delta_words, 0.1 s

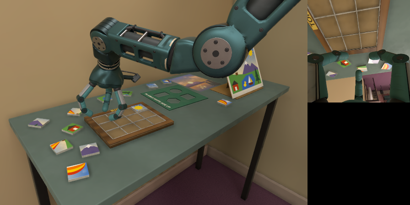R -141 308 573, -16 98 -11, 0 -12 -99, 56, tips 0 -36 142, 31 18 142, -31 18 142. Base. Camera 376, 2 42 91, 100 -4 0

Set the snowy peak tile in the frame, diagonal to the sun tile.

R left 23 down 8 near 50 cw 2 open 1t500500500i500500500m500500500
